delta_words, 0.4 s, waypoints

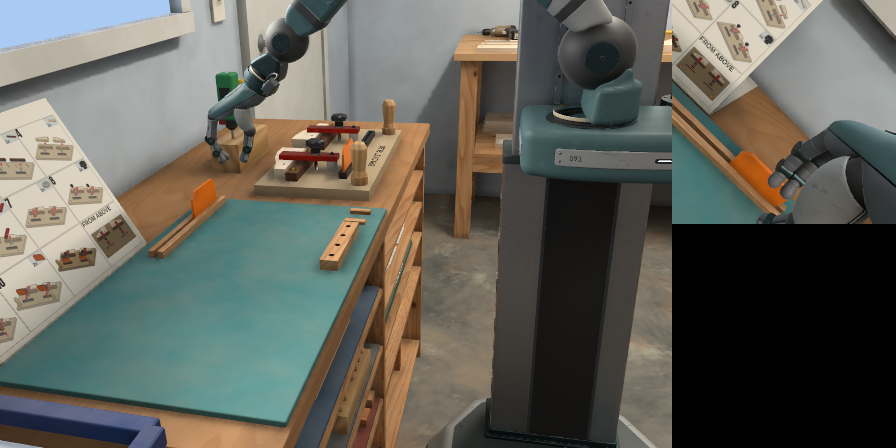R -203 350 1168, 0 100 1, -98 0 21, 24, tips 15 27 124, 24 66 126, 7 66 125. Base. Camera 1284, -1 39 92, 100 3 0

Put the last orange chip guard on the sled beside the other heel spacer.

R left 2 down 2 near 1 tipaway 0 open 1t500500500 B527500504
